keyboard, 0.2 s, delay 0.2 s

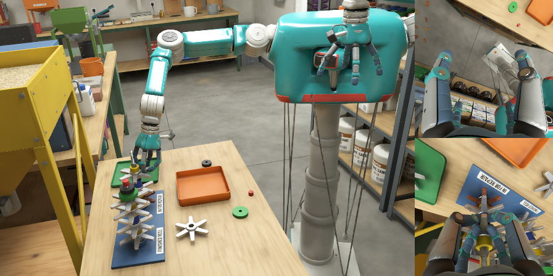R -252 602 987, -22 96 -18, -9 -20 -98, 16, tips 0 -13 121, 14 0 121, 0 16 122, -16 0 123. L 350 292 893, 0 100 0, -98 0 17, 126, tips 0 73 123, 73 0 123, 0 -73 123, -73 0 123. Base. Camera 1597, -4 46 89, 100 8 0

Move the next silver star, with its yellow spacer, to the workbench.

R> d1 r29 x15
